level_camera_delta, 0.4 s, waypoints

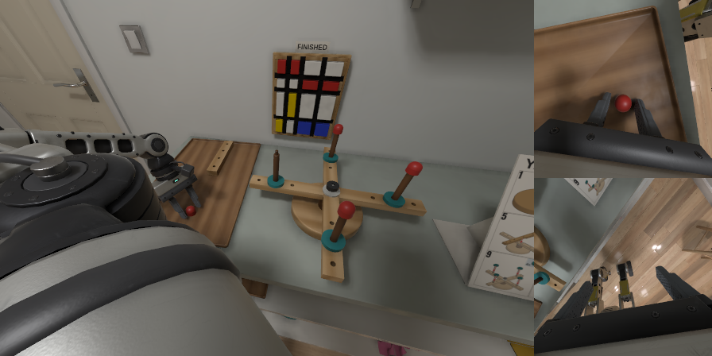R 361 203 -8, 0 100 0, 65 0 -76, 110. L -233 449 368, 28 94 -20, -58 0 -81, 42. Base. Head 49 41. Camera 472, 0 66 75, 100 0 0

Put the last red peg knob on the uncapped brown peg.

R500500499 L500500500500499500458 B500500500 E499500
